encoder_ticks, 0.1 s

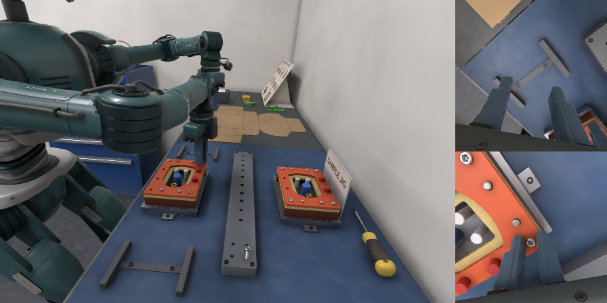R joints 85 3 -90 86 -95 89 105, 410 73 871, 0 0 -100, 36 93 0, 14. L joints 102 64 -91 113 -81 97 -93, 407 284 976, 0 0 -100, 60 -80 0, 42. Torso joints 338. Base. Camera 519 -551 1202, -5 90 -43, 100 7 4
3012,2077,1023,3032,967,3064,3246,14,3206,2775,1018,3337,1125,3155,986,42,338,0,0,2048

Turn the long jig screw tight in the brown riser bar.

3019,2076,1015,3031,974,3058,2932,14,3206,2775,1018,3337,1125,3155,986,42,338,0,0,2048
